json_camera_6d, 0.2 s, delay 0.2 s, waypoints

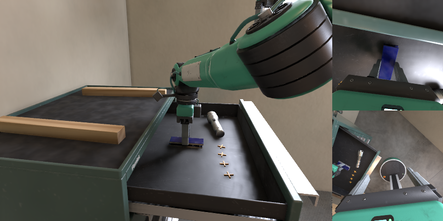R 399 -331 841, 2 95 32, 83 -19 53, 110. L 65 90 694, 2 95 31, 18 -30 93, 39. Camera 1182, -1 -95 -32
{"right": {"position": [0.399, -0.331, 0.841], "rotation": [-0.565, -0.252, 0.786, 0.825, -0.191, 0.532], "gripper": 0.110}, "left": {"position": [0.065, 0.090, 0.694], "rotation": [-0.983, -0.041, 0.179, 0.183, -0.305, 0.935], "gripper": 0.039}}

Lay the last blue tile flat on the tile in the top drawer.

{"right": {"position": [0.399, -0.331, 0.841], "rotation": [-0.565, -0.253, 0.785, 0.825, -0.190, 0.532], "gripper": 0.110}, "left": {"position": [0.065, 0.096, 0.697], "rotation": [-0.985, -0.041, 0.170, 0.175, -0.304, 0.936], "gripper": 0.028}}
